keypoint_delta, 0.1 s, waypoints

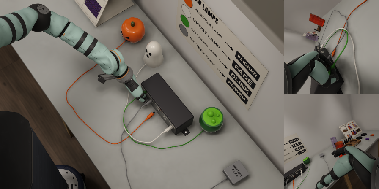R -121 1375 165, 24 42 87, 96 4 -29, 81, tips 13 -10 103, 18 89 104, 3 90 105. L -12 1608 726, 32 93 19, -57 3 82, 0, tips 17 -30 89, 16 -48 92, 6 -38 53. Base. Camera 1641, -1 91 41, 100 1 0

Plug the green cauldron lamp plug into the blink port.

R501500501499501499499501499 L497500498503500496498500504t501482489i504519486m500500500 B500500500
